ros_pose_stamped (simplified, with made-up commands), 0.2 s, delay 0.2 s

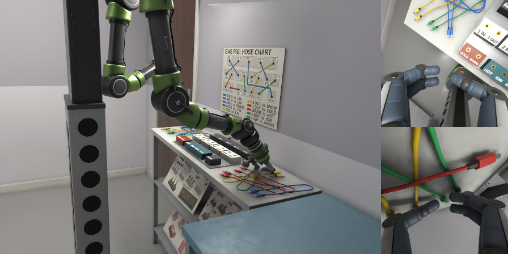R 586 -167 863, 54 37 -76, -25 93 28, 16, tips 0 -17 130, 12 16 131, -12 16 131. L 357 339 1062, 0 30 -95, 46 -85 -27, 16, tips 0 17 129, 12 -16 131, -12 -16 131. Base. Camera -215 -1118 1334, 41 88 -24, 91 -42 3
right_pose: {position: {x: 0.5862, y: -0.1675, z: 0.8627}, orientation: {x: -0.076, y: 0.935, z: 0.174, w: 0.301}}
right_gripper: {position: 0.0162}
right_thumb: {thumb_x: 0.0000, thumb_y: -0.0172, thumb_z: 0.1297}
right_index: {index_x: 0.0115, index_y: 0.0161, index_z: 0.1307}
right_middle: {middle_x: -0.0115, middle_y: 0.0161, middle_z: 0.1307}
left_pose: {position: {x: 0.3565, y: 0.3390, z: 1.0620}, orientation: {x: -0.960, y: -0.235, z: -0.039, w: 0.148}}
left_gripper: {position: 0.0156}
left_thumb: {thumb_x: 0.0000, thumb_y: 0.0168, thumb_z: 0.1294}
left_index: {index_x: 0.0115, index_y: -0.0159, index_z: 0.1307}
left_middle: {middle_x: -0.0115, middle_y: -0.0159, middle_z: 0.1307}
base: {forward: 0.0000, left: 0.0000, turn_left: 0.000}

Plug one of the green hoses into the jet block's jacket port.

right_pose: {position: {x: 0.5884, y: -0.1709, z: 0.8568}, orientation: {x: -0.076, y: 0.934, z: 0.174, w: 0.301}}
right_gripper: {position: 0.0165}
right_thumb: {thumb_x: 0.0000, thumb_y: -0.0167, thumb_z: 0.1299}
right_index: {index_x: 0.0115, index_y: 0.0163, index_z: 0.1308}
right_middle: {middle_x: -0.0115, middle_y: 0.0163, middle_z: 0.1308}
left_gripper: {position: 0.0160}
left_thumb: {thumb_x: 0.0000, thumb_y: 0.0170, thumb_z: 0.1295}
left_index: {index_x: 0.0115, index_y: -0.0161, index_z: 0.1305}
left_middle: {middle_x: -0.0115, middle_y: -0.0161, middle_z: 0.1305}
base: {forward: 0.0000, left: -0.0001, turn_left: 0.000}
